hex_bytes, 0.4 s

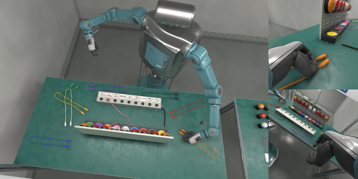R -262 1104 823, 26 97 -2, -4 -1 -100, 10, tips 18 29 106, 18 65 107, 7 43 74. L 425 1298 206, -48 80 36, 60 0 80, 0, tips 20 -36 105, 20 -48 106, 6 -43 70. Base. Camera 1293, 3 91 41, 100 -3 0

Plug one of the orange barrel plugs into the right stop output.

800800800800800800E5E8008008008008008008008008008038027FD800800800FFF8007F47F880080C8008017FF7DF800800800
